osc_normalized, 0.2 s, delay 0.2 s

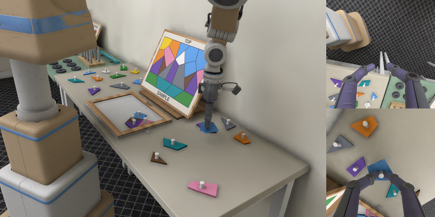R 235 -510 73, 1 0 -100, -98 -21 -1, 7, tips 0 -11 146, 0 13 146. L 270 410 171, 0 0 -100, 26 97 0, 25, tips 0 21 146, 0 -21 146. Base. Camera -551 -731 528, 80 39 -45, 45 -89 2

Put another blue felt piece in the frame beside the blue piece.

[0.029, 0.109, 0.014, -0.001, 0.002, -0.224, 1.00, 0.000, 0.000, 0.000, 0.000, 0.000, 0.000, 0.001, 0.002, -0.001, 0.000, 0.000, 0.000, 0.60, 0.000, 0.000, 0.000, 0.000, 0.000, 0.000, 0.000, 0.000, 0.000]
